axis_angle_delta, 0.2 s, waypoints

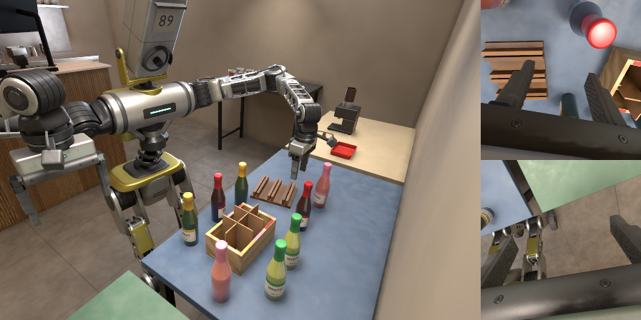R 360 -350 341, 0 0 -100, 0 -100 0, 110. L 493 272 201, -1 0 -100, 10 -99 0, 60. Base. Camera 847 -430 663, -58 65 -49, 73 68 4

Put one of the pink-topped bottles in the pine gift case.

right position: 0.0 0.0 0.0
left position: 1.4 4.9 1.1; rotation: 0.94 -0.32 0.08 0.3
base: 0.0 0.0 0.0
